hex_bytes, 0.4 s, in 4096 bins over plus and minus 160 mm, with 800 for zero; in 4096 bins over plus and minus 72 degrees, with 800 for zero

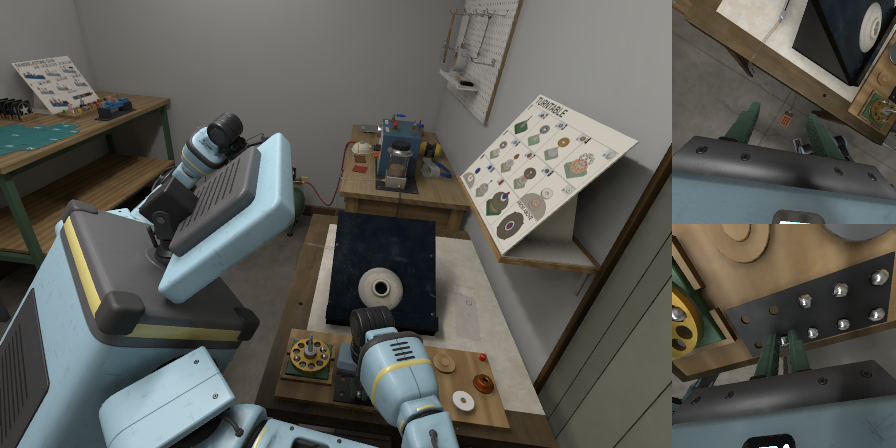R 110 726 496, 0 100 -1, 98 0 -18, 15. L -178 475 942, 41 91 10, 25 -1 -97, 65. Base. Camera 756, 4 51 86, 100 -8 0

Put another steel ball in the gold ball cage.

8187CE730800800800E30800800800800800800696800800800
